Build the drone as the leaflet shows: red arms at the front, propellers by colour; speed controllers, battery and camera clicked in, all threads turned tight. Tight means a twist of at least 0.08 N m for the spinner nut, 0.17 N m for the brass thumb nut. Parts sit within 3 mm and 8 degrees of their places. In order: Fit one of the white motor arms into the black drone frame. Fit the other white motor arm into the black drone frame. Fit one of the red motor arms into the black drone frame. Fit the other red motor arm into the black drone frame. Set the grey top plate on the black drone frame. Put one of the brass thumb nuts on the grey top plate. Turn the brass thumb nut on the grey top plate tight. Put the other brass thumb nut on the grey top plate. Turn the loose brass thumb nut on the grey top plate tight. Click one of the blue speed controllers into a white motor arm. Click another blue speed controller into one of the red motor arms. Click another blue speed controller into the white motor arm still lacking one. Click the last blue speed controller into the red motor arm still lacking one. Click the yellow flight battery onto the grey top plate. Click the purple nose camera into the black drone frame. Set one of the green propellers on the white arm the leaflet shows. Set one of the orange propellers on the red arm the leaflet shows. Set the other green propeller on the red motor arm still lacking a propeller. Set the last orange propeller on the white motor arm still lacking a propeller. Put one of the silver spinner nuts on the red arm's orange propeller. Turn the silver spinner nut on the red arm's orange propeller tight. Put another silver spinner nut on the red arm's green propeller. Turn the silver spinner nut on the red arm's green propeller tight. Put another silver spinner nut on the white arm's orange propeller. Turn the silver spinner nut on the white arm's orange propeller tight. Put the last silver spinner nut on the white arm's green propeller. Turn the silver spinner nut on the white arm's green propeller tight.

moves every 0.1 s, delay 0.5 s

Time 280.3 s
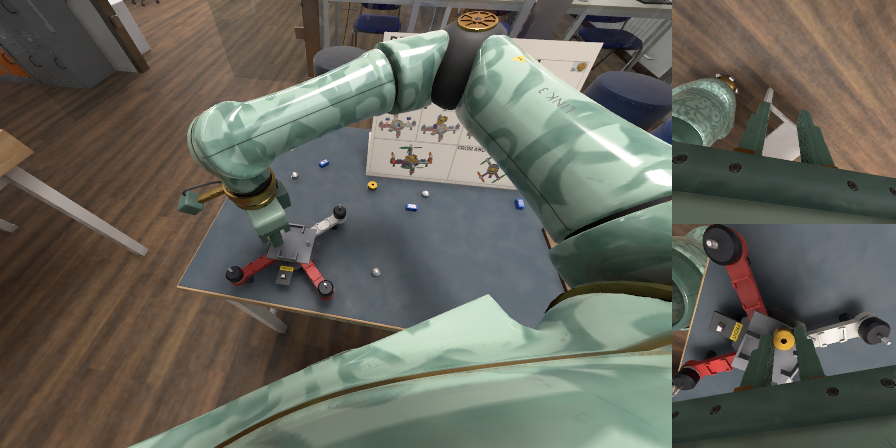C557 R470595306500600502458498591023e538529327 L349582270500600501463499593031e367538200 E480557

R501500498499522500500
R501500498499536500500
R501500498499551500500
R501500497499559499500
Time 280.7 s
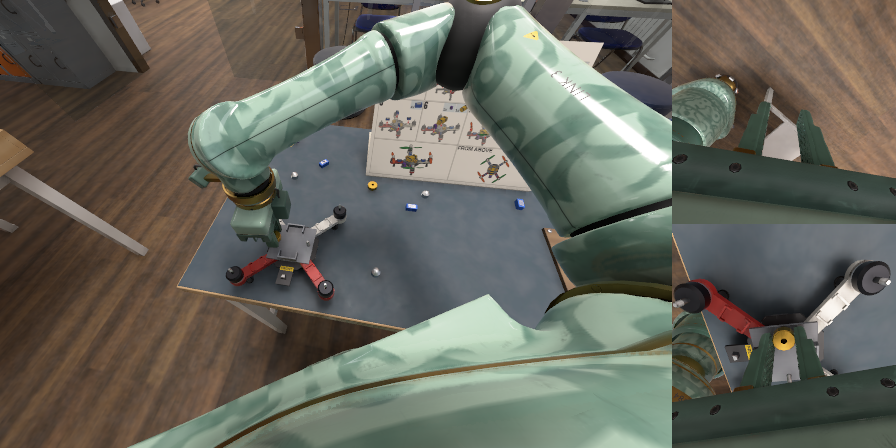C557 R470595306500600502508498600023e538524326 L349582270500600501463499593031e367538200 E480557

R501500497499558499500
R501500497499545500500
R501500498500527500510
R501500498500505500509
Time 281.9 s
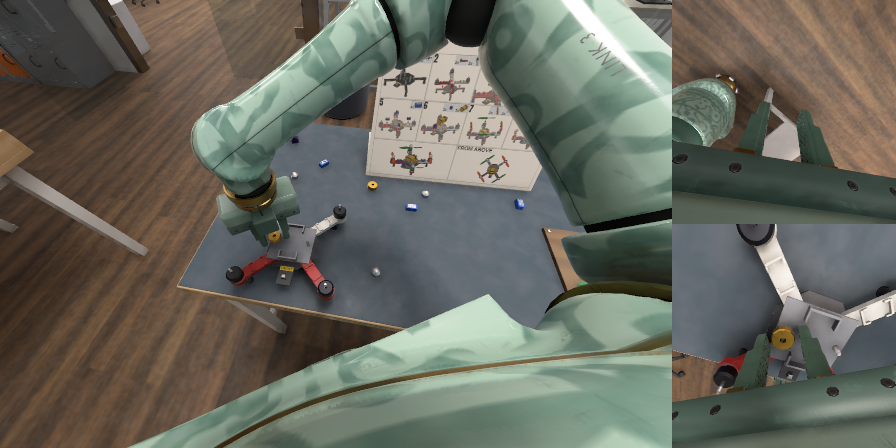C557 R470595305499600502589500546032e535513323 L349582270500600501463499593031e367538200 E480557

R501499500500439500500
R501500500500438501500
R500500500501439501500
R500500500501439500500
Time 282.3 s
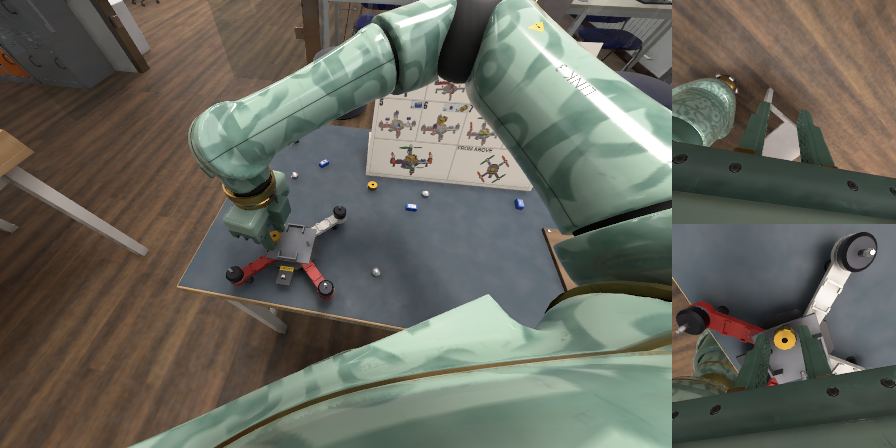C557 R470595305500600501520499598032e537523326 L349582270500600501463499593031e367538200 E480557

R500500499501439500500e501523500
R500499499500438500500
R501499500500438500500
R501500500501439500500
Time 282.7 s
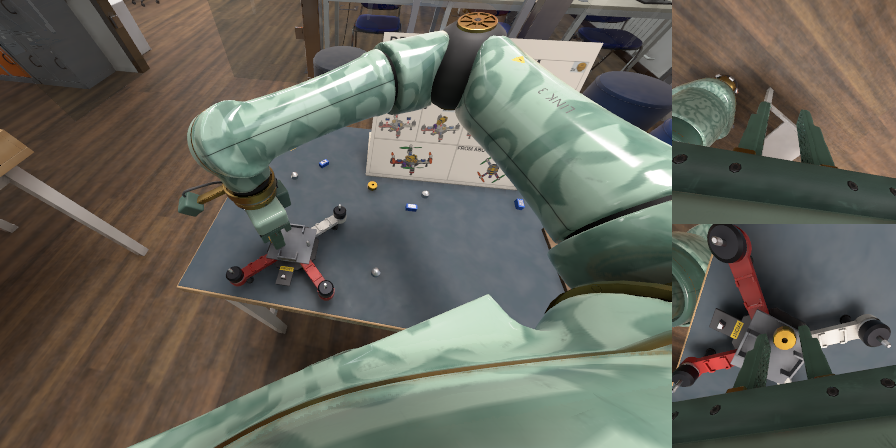C557 R470595305500600501436499577032e539532327 L349582270500600501463499593031e367538200 E480557

R500500500501439501500e500523496
R500500500500439501500
R500500500500439500500
R500500499501439500500e497522495
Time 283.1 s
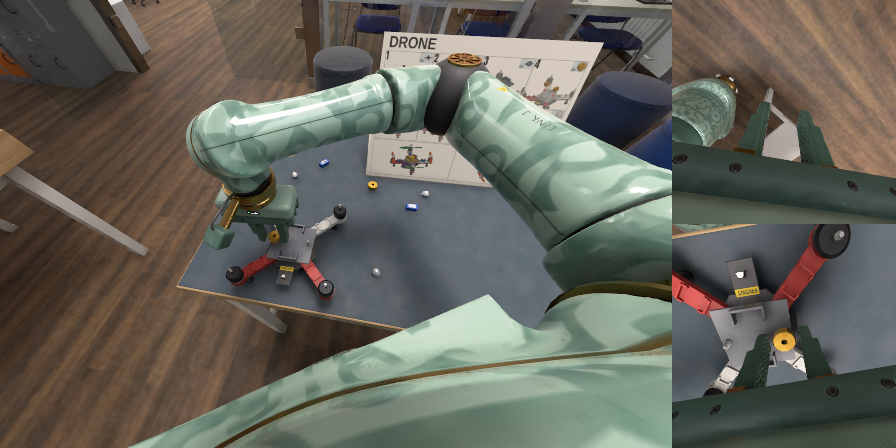C557 R470595305500600501400500498032e539541327 L349582270500600501463499593031e367538200 E480557

R500500499501439500500
R501500500501439500500
R501499500500442500500e497520492
R500499499500455500500
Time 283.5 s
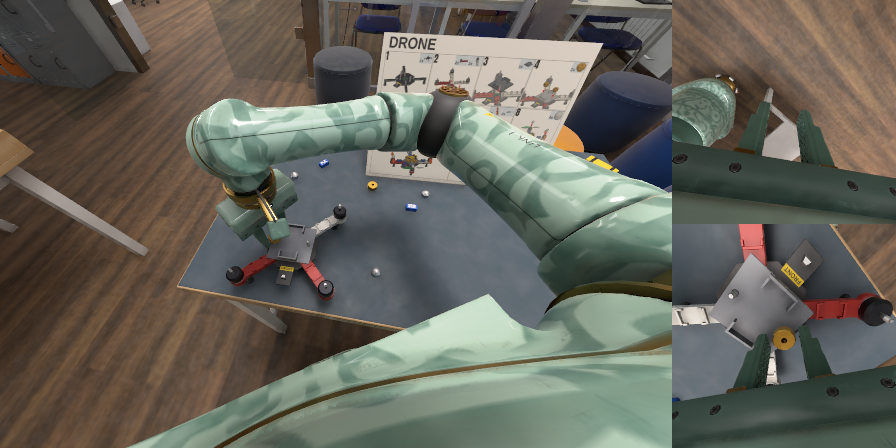C557 R470595306499600501439501421032e539550326 L349582270500600501463499593031e367538200 E480557

R500500500500470500500
R500500500500485500500
hold
hold
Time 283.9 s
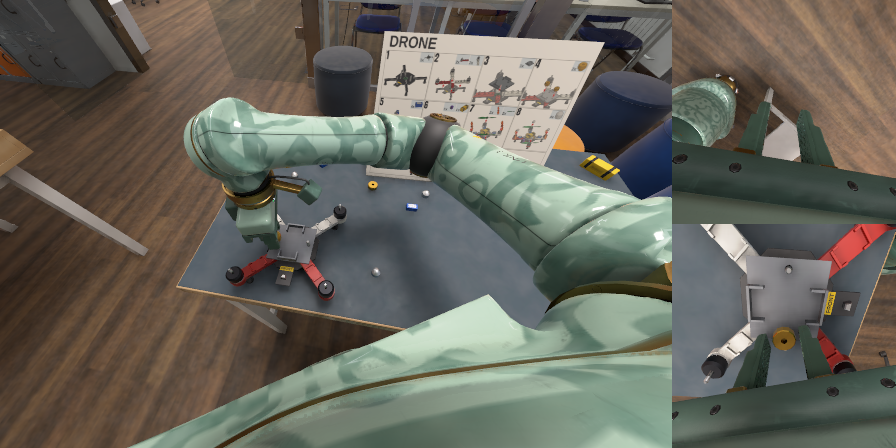C557 R470595305500600502523502403032e538558323 L349581270500600501463499593031e367538200 E480557

hold
hold
hold
R501500499500500500486
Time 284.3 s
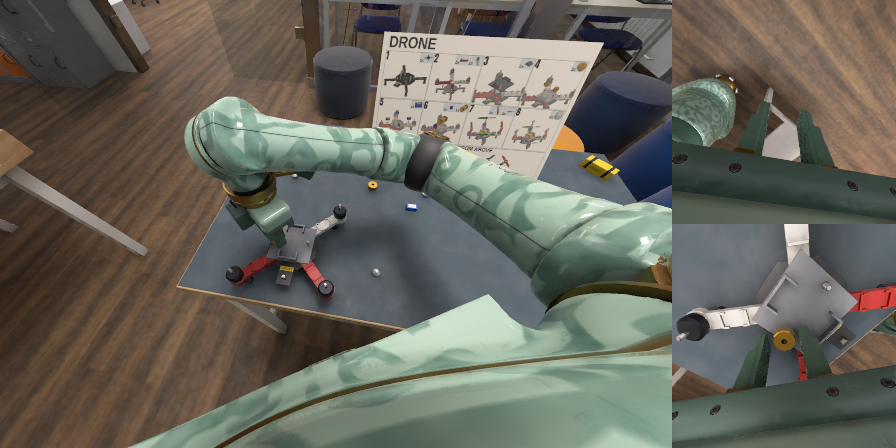C557 R470595305500600501566501425032e537563321 L349582270500600501463499593031e367538200 E480557

hold
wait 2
R500499500500502500500
R500499500500509500494
R500499500500519500500
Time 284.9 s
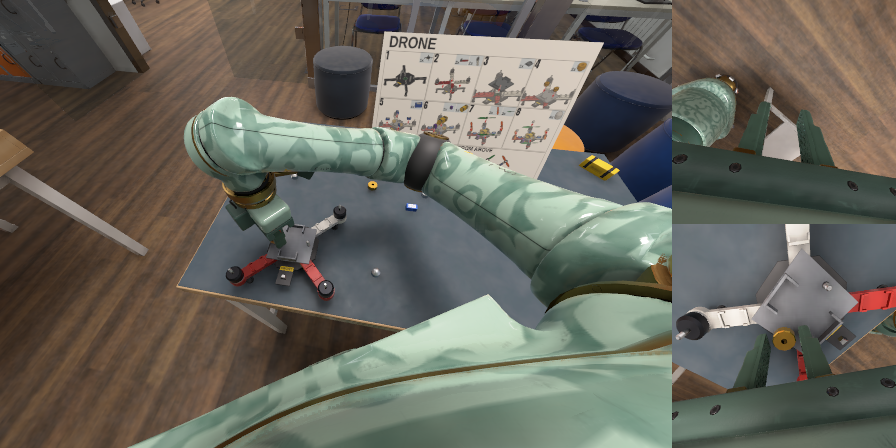C557 R470595305500600501566501425027e537563321 L349582270500600501463499593031e367538200 E480557

R500500499500537500500
R500500499500552500500e503483506
R500500499500560500500
R500500500500561500500
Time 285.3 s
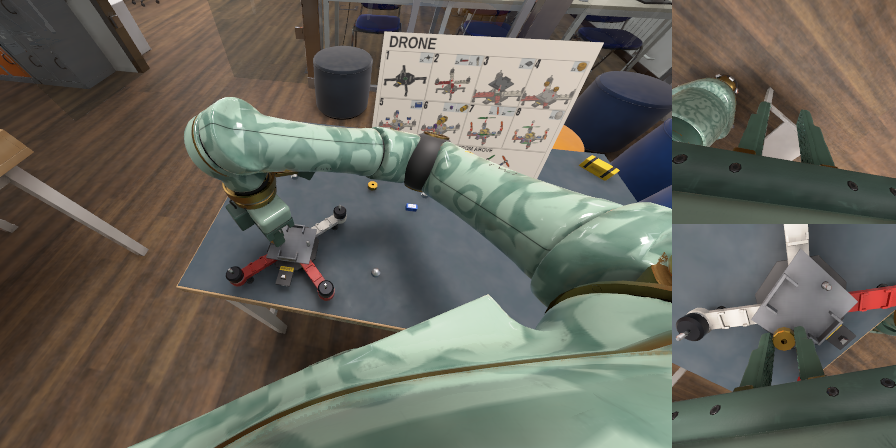C557 R470595305500600501564501424023e537563321 L349582270500600501463499593031e367538200 E480557

R500500500500561500500e502480506
R500500500500561499500
R500500500499562499500
R500500500499559500500e500482503
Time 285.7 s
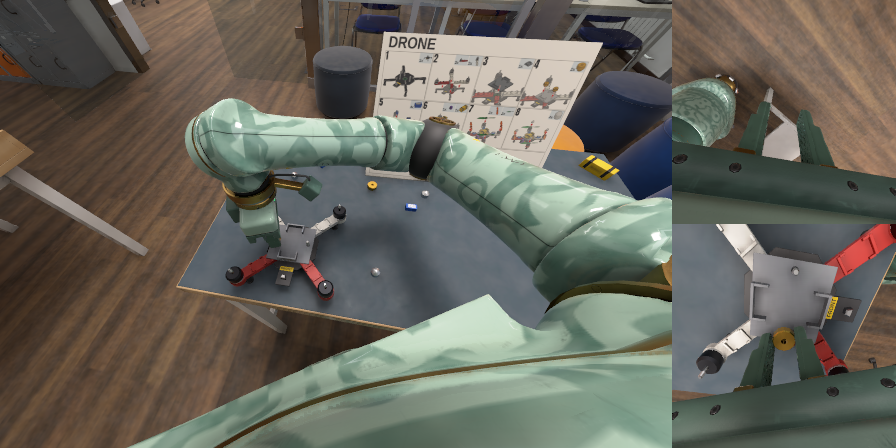C557 R470595305499600501511501401023e538558323 L349582270500600501463499593031e366539200 E480557

R500500500500545500500
R500500500500530500500
R501500500500522500500
R501500500500520500500
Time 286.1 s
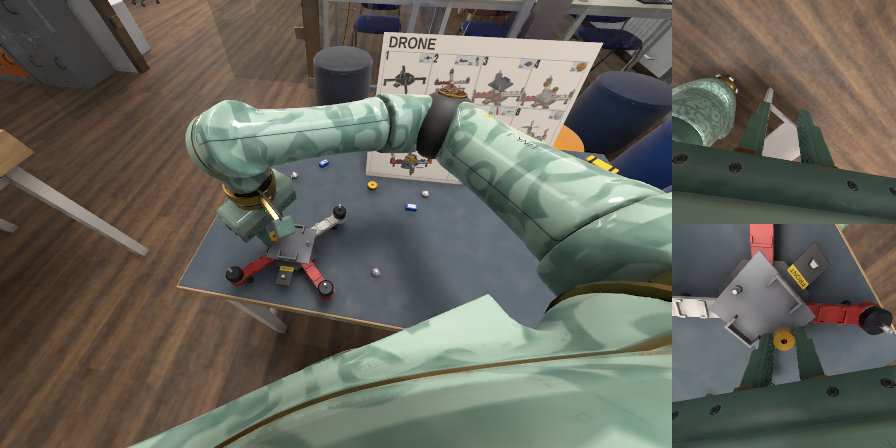C557 R470595305500600501429501429023e539549326 L349582270500600501463499593031e366538200 E480557

R501500500500520500500
R501500500500523500500
R501500499500537499500
R501500499500552499500
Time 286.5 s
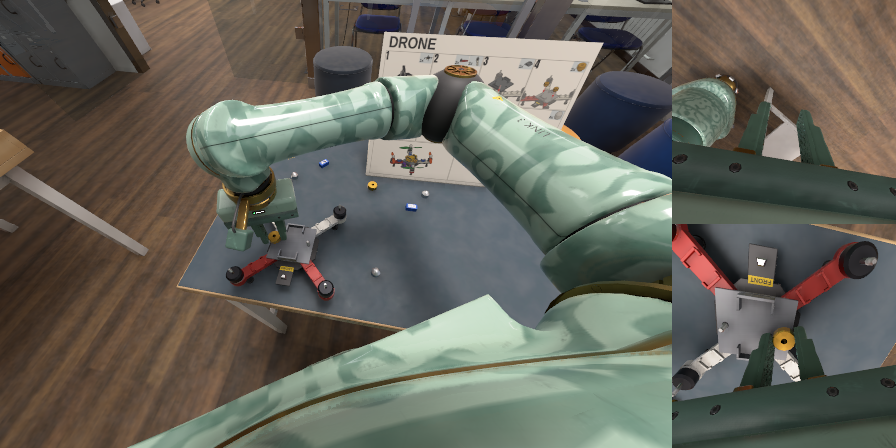C557 R470595305500600501402500481023e539543327 L349582270500600501463499593031e367538200 E480557

R501500499500559500500e498481500
R501500499499561500500
R501500499499561499500
R501500499499561499500
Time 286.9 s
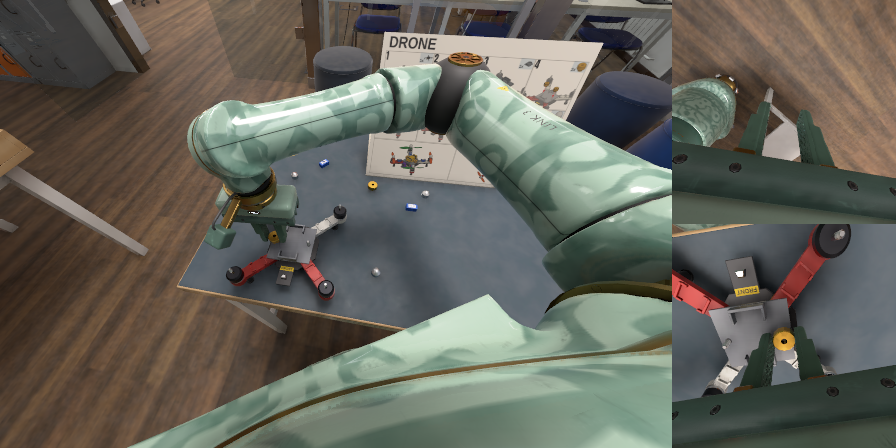C557 R470595305499600501401499515023e540540327 L349582270500600501463499593031e367538200 E480557

R501500499500561499500
R501500499500559499500
R501500499499545500500e498487497
R501500498499529500500
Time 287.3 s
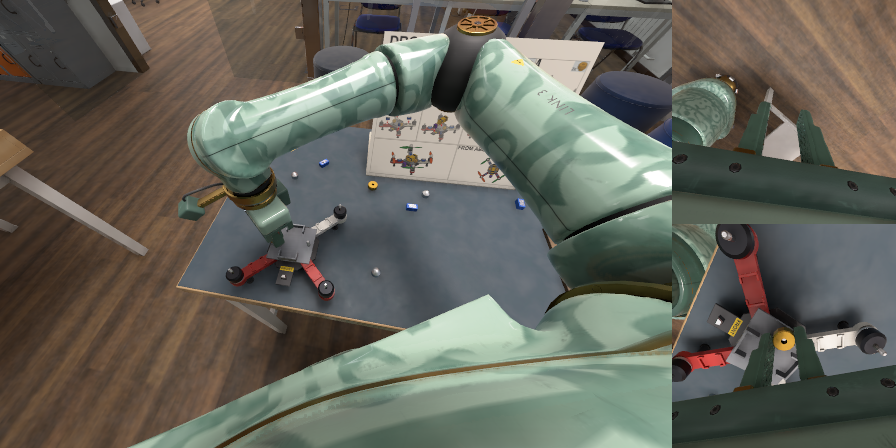C557 R470595305499600501447498585023e539531327 L349581270500600501463499593031e367538200 E480557

R501500498500522500500
R501500498500520500500
R501500498499520500500
R501500498499523499500
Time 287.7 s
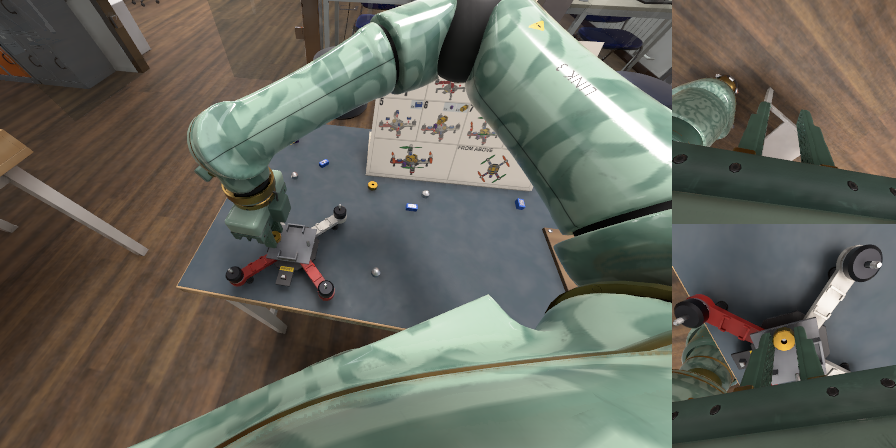C557 R470595306500600502529498596023e537522326 L349581270500600501463499593031e367538200 E480557

R501500498499537499500
R501500498500549500500
R501500498500543500500
R501500498499527500510
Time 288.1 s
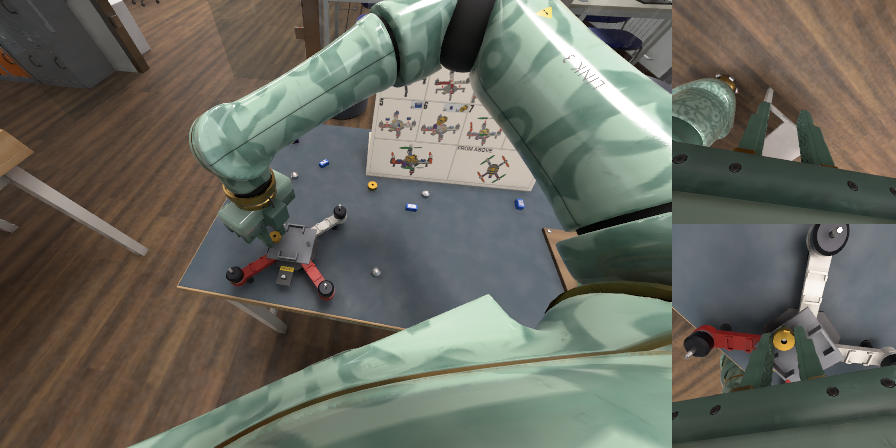C557 R470595306499600502559499581023e536518325 L349582270500600501463499593031e367538200 E480557

R501500498499506500509
R501500499500486500500
R500499499500463500500
R500499500500447500500
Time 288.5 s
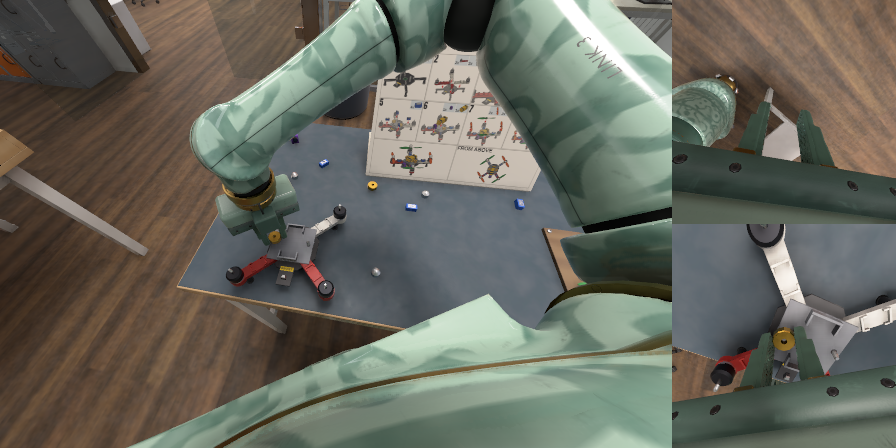C557 R470595306499600502593500537023e535513323 L349582270500600501463499593031e367538200 E480557

R500499500501440500500
R500499500501439500500
R500499500500438500500
R500500500500439500500
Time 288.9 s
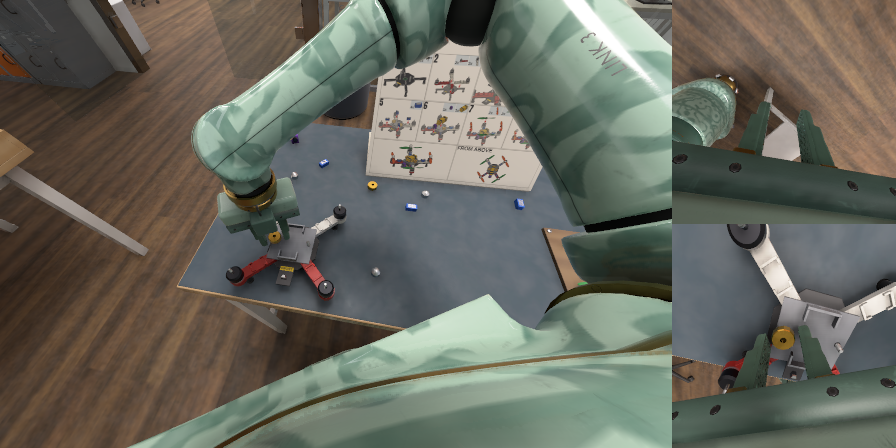C557 R470595305500600501593500538032e534511322 L349582270500600501463499593031e367538200 E480557

R500500500500439501500
R501499500500439501500
R501499500501439500500e502524502
R500500499501439500500
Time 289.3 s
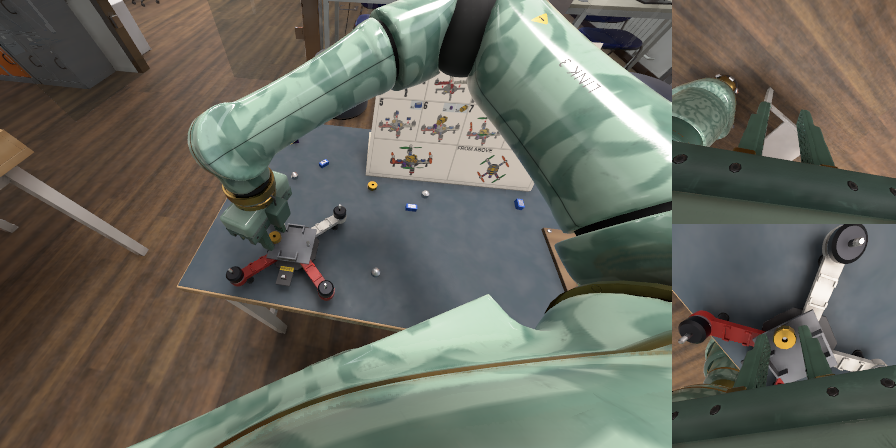C557 R470595305500600502531498595032e536520325 L349582270500600501463499593031e367538200 E480557

R500500500501438500500
R500500500500438500500
R500500500500439500500
R500500500501439501500
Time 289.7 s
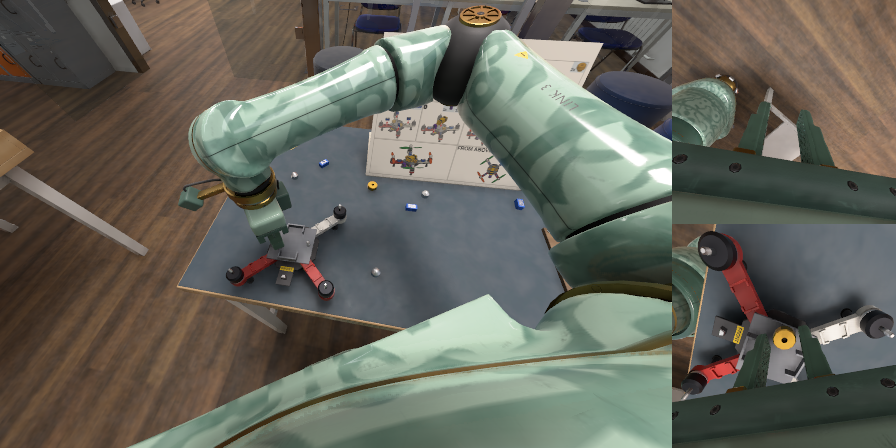C557 R470595306499600501445499584032e539529327 L349582270500600501463499593031e367538200 E480557

R501500500501439501500e501523498
R501500499500439500500
R500500499500439500500
R500499500501439500500e498522495
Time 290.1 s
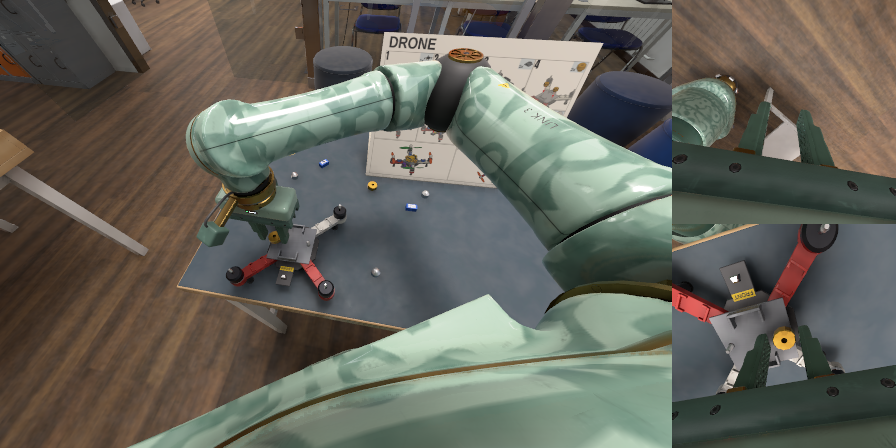C557 R470595305500600501400500509032e539539327 L349582270500600501463499593031e367538200 E480557

R501499500501438500500
R500500499500438500500
R500500499500439500500
R500500500501442500500e497521492
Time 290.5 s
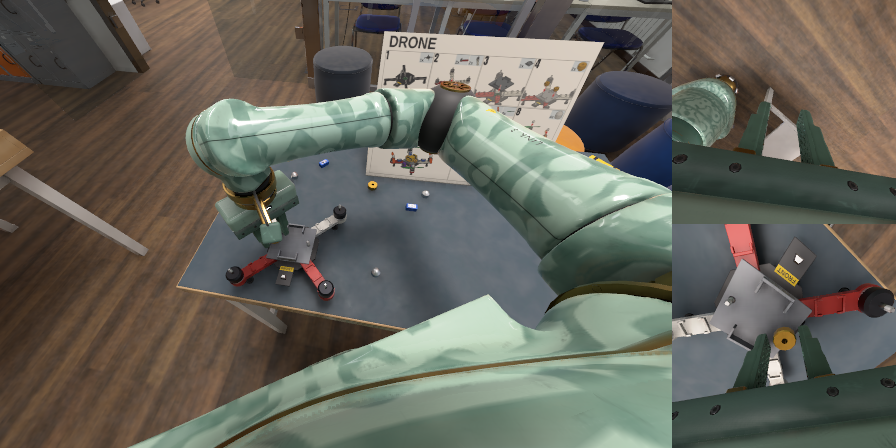C557 R470595305500600501430501428032e539547326 L349582270500600501463499593031e367538200 E480557

R500500500501455501500
R500500500500471500500
R501499499500486500500
R501499500500495500500
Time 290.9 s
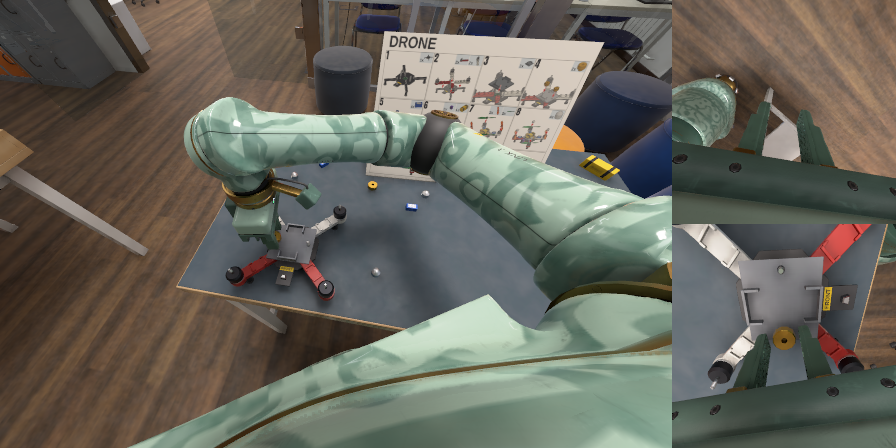C557 R470595305500600501513501401032e538556324 L349581270500600501463499593031e367538200 E480557

hold
R500500500
R500500499500501500486
hold
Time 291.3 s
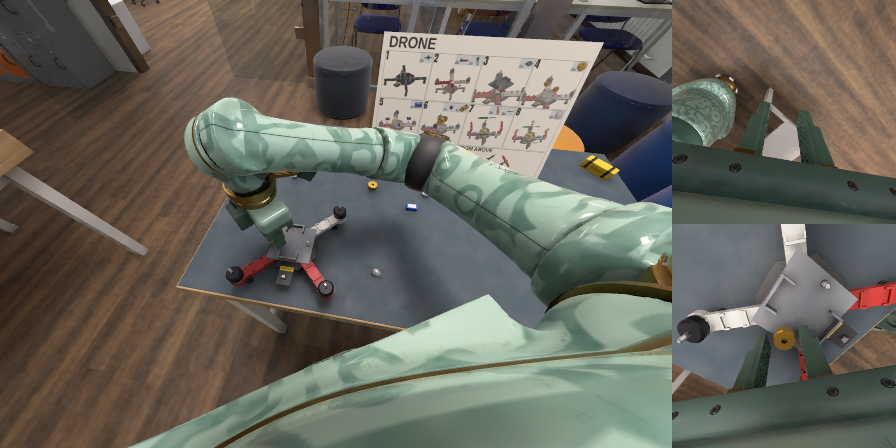C557 R470595305500600501565501424032e537563321 L349582270500600501463499593031e367538200 E480557

hold
hold
R500499500500502500500
R500499500500509500494
R500499500500519500500
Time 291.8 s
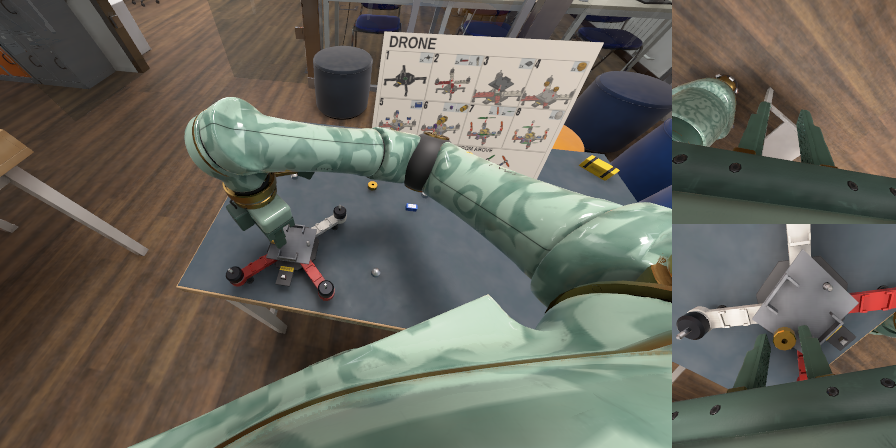C557 R470595305500600501567501425032e537563321 L349582270500600501463499593031e367538200 E480557

R501499500500537500500
R501499500500550500500e503484506
R500499500500543500500
R500499500500529500500
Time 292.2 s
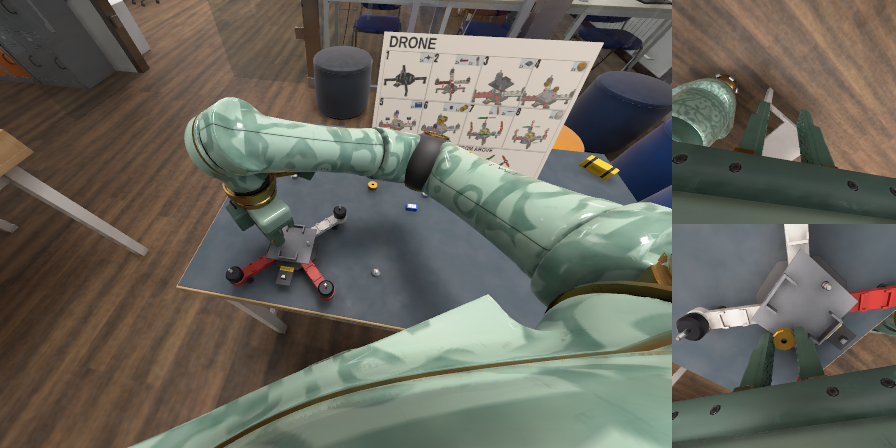C557 R470595305500600501564501424023e537563321 L349582270500600501463499593031e367538200 E480557

R500499500500522500500
R500499500500520500500
R500500500500520500500
R500500500500523500500
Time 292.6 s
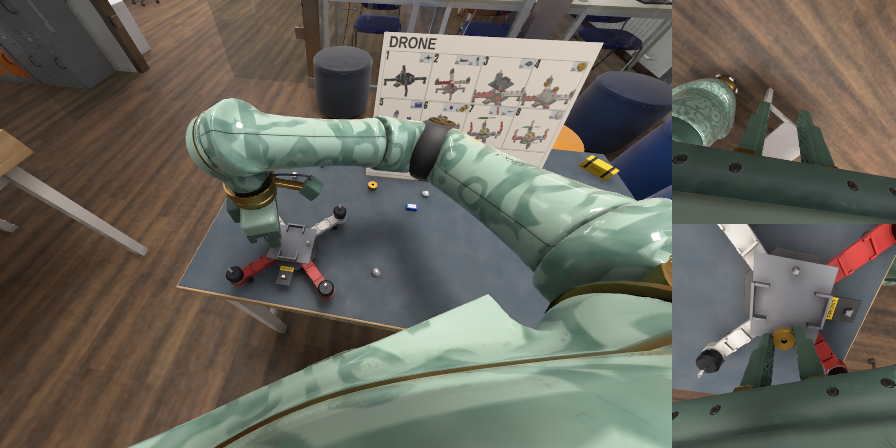C557 R470595305499600502515502401023e538559323 L349582270500600501463499593031e367538200 E480557

R500500499499537500500
R500500499499552500500e501484504
R500500499499559500500
R501500499500558500500
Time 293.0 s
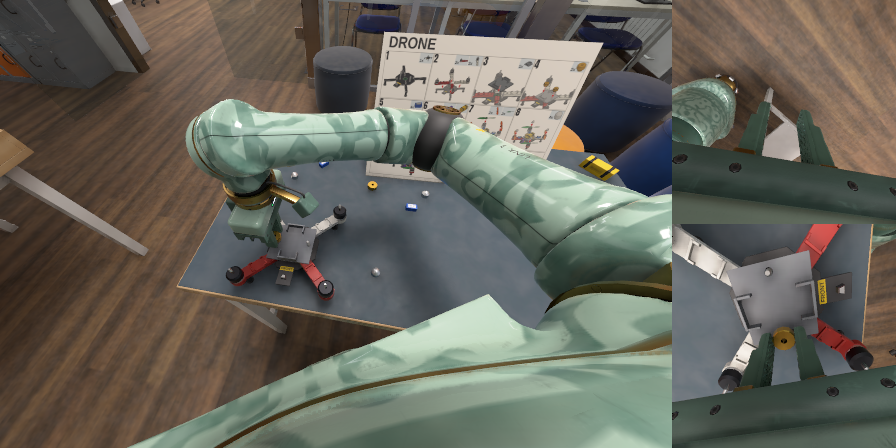C557 R470595305499600502482502402023e539555325 L349582270500600501463499593031e367538200 E480557

R501500499500545500500
R501500499499530499500
R501500499499522499500
R501500499500520500500e499496500
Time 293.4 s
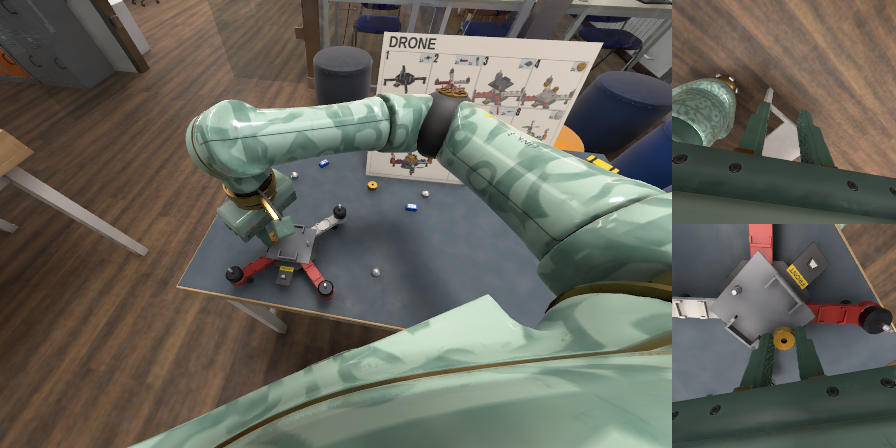C557 R470595305499600501429501430023e539549326 L349582270500600501463499593031e367538200 E480557

R501500499500520500500
R501500499500522500500
R501500499500536500500
R501500499499552500500
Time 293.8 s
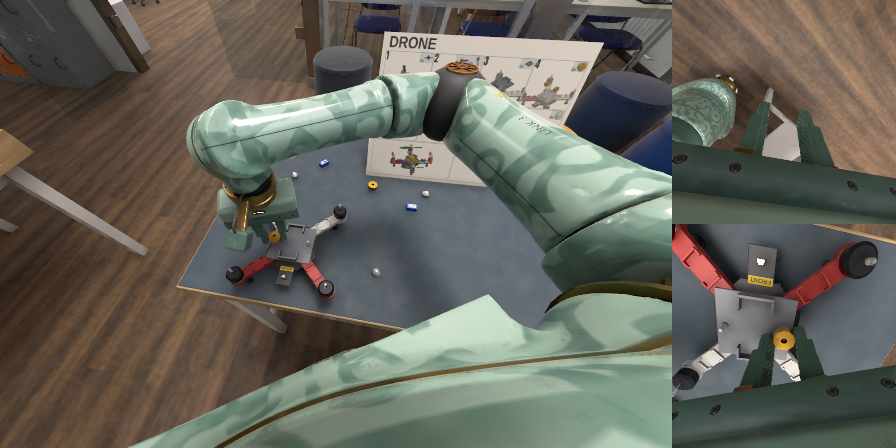C557 R470595305500600501402500482023e540542327 L349582270500600501463499593031e367538200 E480557

R501500499499560500500
R501500499499561499500e497481499
R501500499499561499500
R501500499499561499500
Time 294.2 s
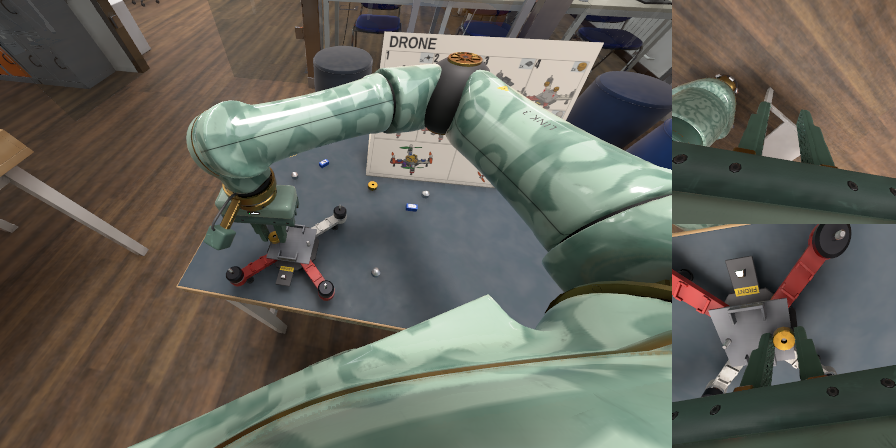C557 R470595305499600502401499515023e539540327 L349582270500600501463499593031e367538200 E480557

R501500499500561499500
R501500498500559499500
R501500498500545500500
R501500498499530500500
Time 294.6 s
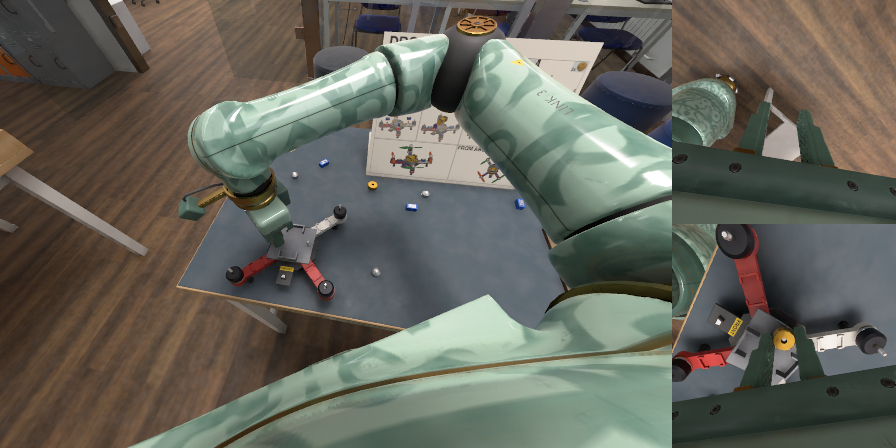C557 R470595305499600502447498585023e539531327 L349582270500600501463499593031e367538200 E480557

R501500498499522500500
R501500498499520500500
R501500498500520500500
R501500498500522500500
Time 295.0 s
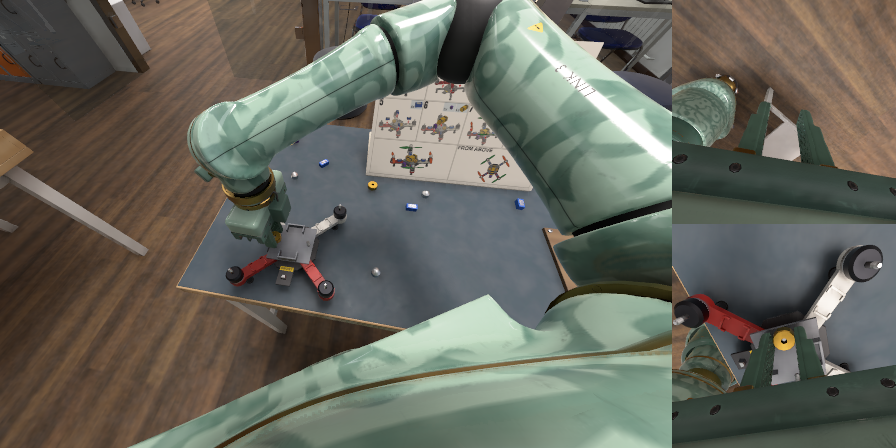C557 R470595306500600502529498596023e537522326 L349582270500600501463499593031e367538200 E480557

R501500498499536499500
R501500498499549499500e494486494
R501500498500544500500
R501500498500528500510
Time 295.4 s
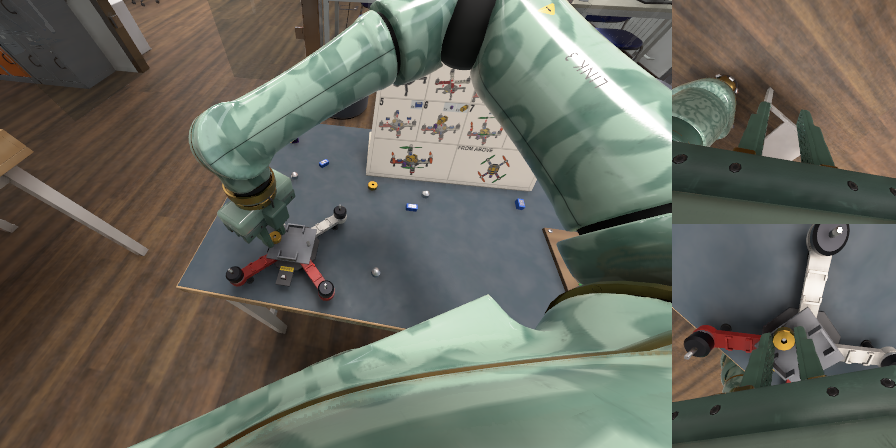C557 R470595306499600502559499581023e536518325 L349582270500600501463499593031e367538200 E480557

R501500498499511500509
R501500498500499500500
R500499499500493500500
R500499500500492500500
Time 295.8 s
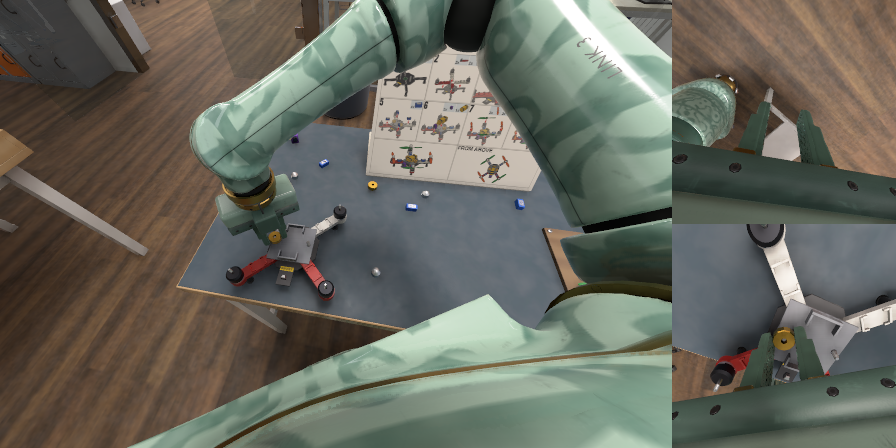C557 R470595306500600502593500536023e535513323 L349582270500600501463499593031e367538200 E480557

R500499500500493500500
R500500500500489500500
R500500499500470500500
R501500500500451500500
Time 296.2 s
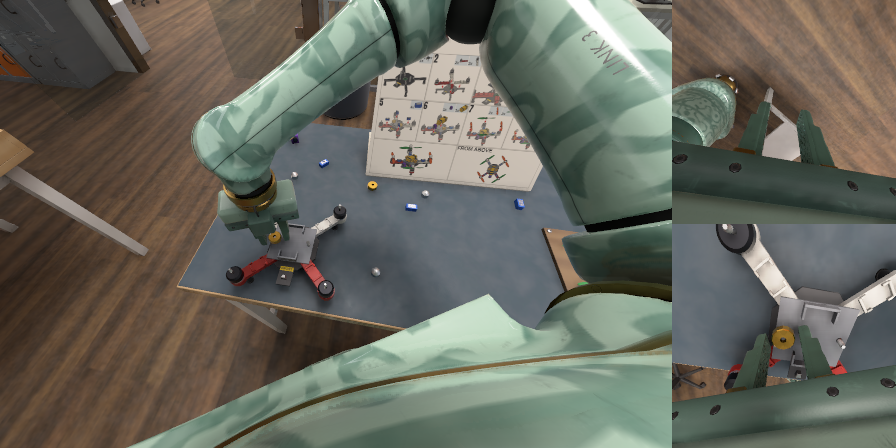C557 R470595305500600502597500524032e534511322 L349582270500600501463499593031e367538200 E480557

R501499500500441500500
R500499500500439500500
R500499500501438501500
R500500500501438501500
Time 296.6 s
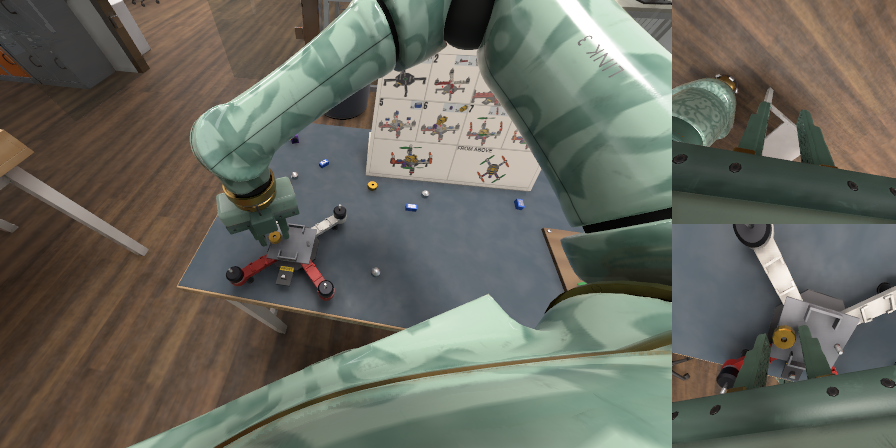C557 R470595305500600501592500540032e534512323 L349582270500600501463499593031e367538200 E480557

R500500500500439500500
R500500500500439500500
R500499499501439500500
R501499499501439500500
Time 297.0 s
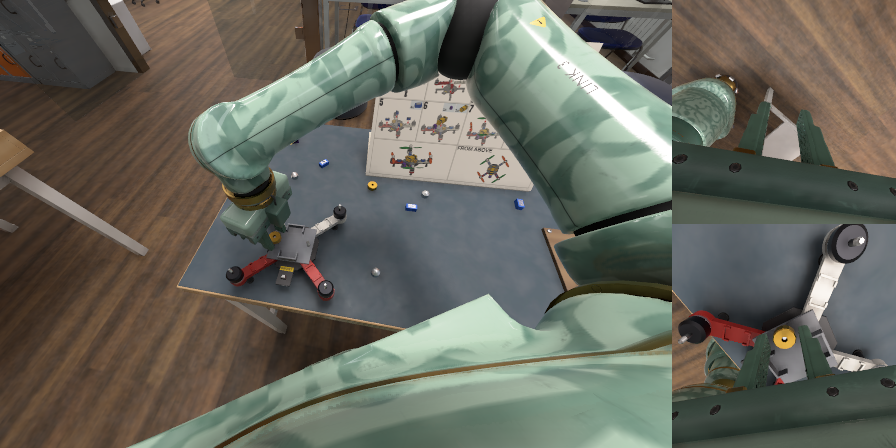C557 R470595305500600501531499595032e537521325 L349582270500600501463499593031e367538200 E480557

R501500500500439500500
R500500500500438500500e502525500
R500500500501439501500
R500500500501439501500
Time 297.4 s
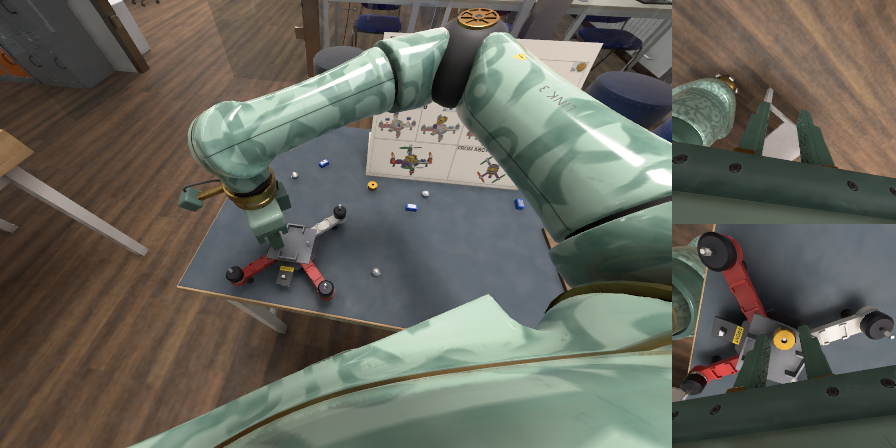C557 R470595306500600501445499584032e538530327 L349582270500600501463499593031e367538200 E480557

R501500500501439500500
R501500499500438500500
R500499499500439500500e499523496
R500499500501439500500
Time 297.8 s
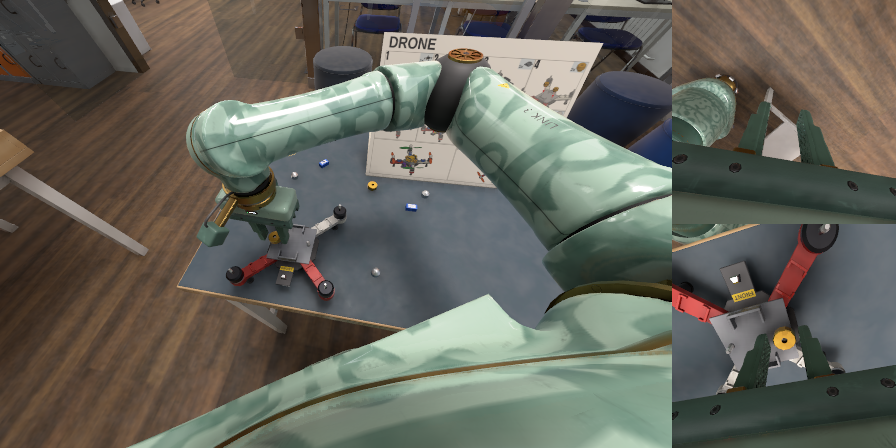C557 R470595305500600501400500509032e539539327 L349582270500600501463499593031e367538200 E480557

R500500500501439500500
R500500499500439500500
R500500500500439500500e497523492
R501500500500441500500
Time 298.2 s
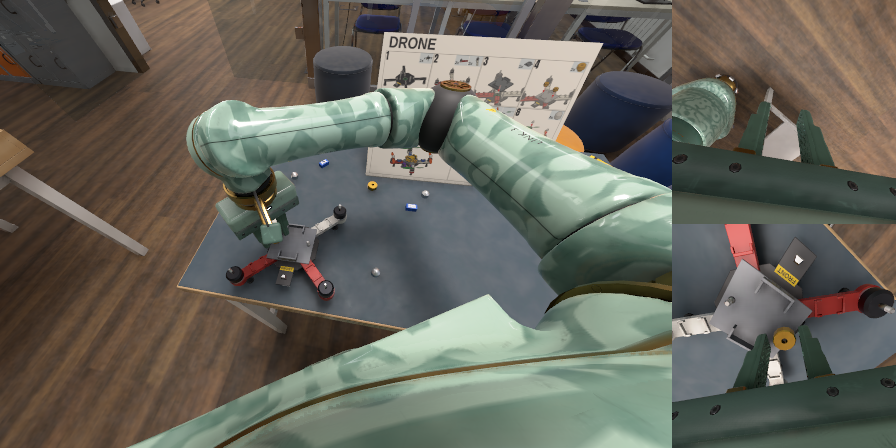C557 R470595305500600501431501428032e539547326 L349582270500600501463499593031e367538200 E480557

R501500500500454500500
R500500499501471500500
R500500499501486500500
hold
